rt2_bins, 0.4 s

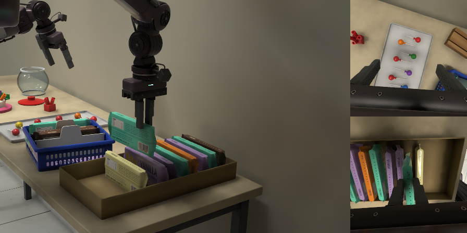R 262 -457 195, 0 0 -100, -99 13 0, 18. L 449 161 242, 37 -6 -93, -2 -100 6, 110. Base. Camera -587 -1284 564, 73 62 -28, 66 -75 4

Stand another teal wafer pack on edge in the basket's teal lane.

0 150 212 135 125 127 198 221 129 128 128 128 128 128 0 128 128 128
